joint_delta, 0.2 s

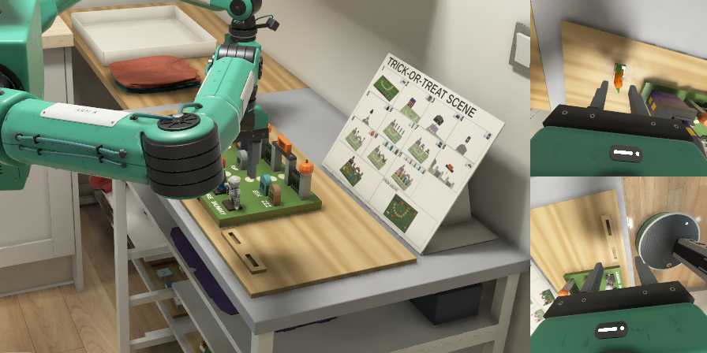R joints 100 42 -93 117 -82 89 -31, 499 -152 982, 0 0 -100, -97 -26 0, 60. L joints 105 64 -111 94 96 -82 47, 595 446 920, 0 0 -100, 32 -95 0, 39. Torso joints 579. Base. Camera 294 -1576 1709, 16 88 -45, 99 -16 5

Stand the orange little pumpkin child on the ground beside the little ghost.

L496499500499498504500500 B500500500
